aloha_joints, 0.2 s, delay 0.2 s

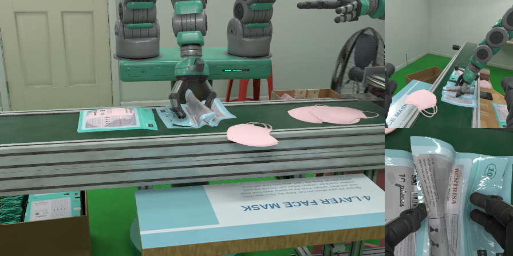R joints -12 9 -10 30 41 5 64, 603 -84 822, 34 1 -94, 19 -98 6, 50, tips 0 -33 145, 12 34 147, -12 34 146. L joints 18 11 28 23 30 29 -29, 577 257 1088, 30 -95 -7, -95 -30 6, 126, tips 0 75 145, 12 -74 147, -12 -74 147. Camera 1744 -261 1219, -92 14 -36, 15 99 2
[0.309, 0.186, 0.495, 0.398, 0.520, 0.506, -0.512, 1.00, 0.000, 0.075, 0.145, 0.012, -0.074, 0.147, -0.012, -0.074, 0.147, -0.202, 0.163, -0.172, 0.525, 0.717, 0.086, 1.112, 0.40, 0.000, -0.033, 0.145, 0.012, 0.034, 0.147, -0.012, 0.034, 0.146]

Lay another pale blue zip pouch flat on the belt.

[0.309, 0.186, 0.495, 0.398, 0.520, 0.506, -0.512, 1.00, 0.000, 0.075, 0.145, 0.012, -0.074, 0.147, -0.012, -0.074, 0.147, -0.204, 0.165, -0.171, 0.523, 0.718, 0.088, 1.114, 0.58, 0.000, -0.049, 0.145, 0.012, 0.041, 0.147, -0.012, 0.041, 0.147]
